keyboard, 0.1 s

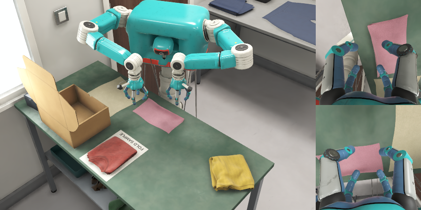R -142 1139 1414, 0 100 0, 17 0 99, 66, tips 0 -43 123, 37 0 123, 0 36 123, -37 0 123. L 71 1137 1402, 0 100 -1, -17 -1 -99, 68, tips 0 44 123, 36 0 123, 0 -38 124, -37 0 124. Base. Camera 1257, -2 64 76, 100 3 0

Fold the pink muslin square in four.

R> d1 f3 s4 q1 x9 thumb 0 -4 0 index -2 0 -1 middle 0 -2 -1 ring 2 0 -1 L> a3 f3 w3 x7 thumb 0 4 -1 index 0 0 -1 middle 0 -1 -1 ring 0 0 -1
